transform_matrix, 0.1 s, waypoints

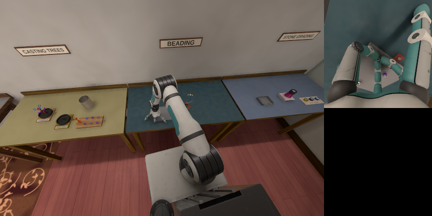R 602 84 797, 0 0 -100, 93 -37 0, 9, tips 0 -11 131, 103 -33 138, 8 10 132, -8 10 132, -103 -33 138. Camera 14 170 1799, 56 -14 -81, -24 -97 0
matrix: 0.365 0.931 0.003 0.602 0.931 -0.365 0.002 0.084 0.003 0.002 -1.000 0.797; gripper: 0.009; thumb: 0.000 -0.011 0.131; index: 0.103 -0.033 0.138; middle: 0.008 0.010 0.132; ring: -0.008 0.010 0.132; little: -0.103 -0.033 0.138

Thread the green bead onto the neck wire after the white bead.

matrix: 0.367 0.930 0.002 0.601 0.930 -0.367 0.002 0.084 0.003 0.001 -1.000 0.796; gripper: 0.000; thumb: 0.000 -0.005 0.126; index: 0.099 -0.032 0.140; middle: 0.004 0.005 0.128; ring: -0.004 0.005 0.127; little: -0.099 -0.032 0.140
